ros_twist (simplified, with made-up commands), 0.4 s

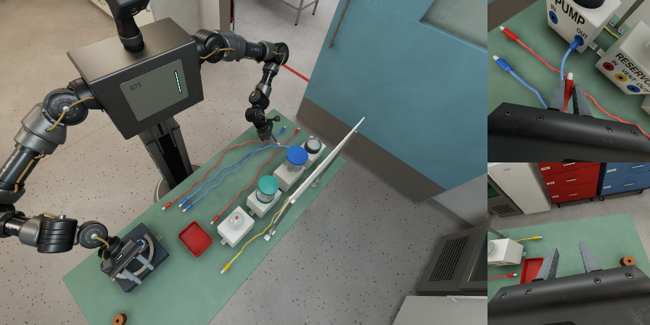R 545 -364 239, 73 17 -67, 23 -97 0, 40. L 361 442 80, 51 33 -79, 59 -81 4, 16. Base. Camera 767 -183 1077, -35 36 -87, 64 77 6

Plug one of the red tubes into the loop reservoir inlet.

right_twist: {linear: {x: 0.000, y: 0.000, z: 0.000}, angular: {x: 0.00, y: 0.00, z: 0.00}}
right_gripper: {position: 0.040}
left_twist: {linear: {x: 0.065, y: -0.052, z: -0.013}, angular: {x: 0.08, y: 0.00, z: -0.71}}
left_gripper: {position: 0.000}
cmd_vel: {linear: {x: 0.000, y: 0.000}, angular: {z: 0.000}}
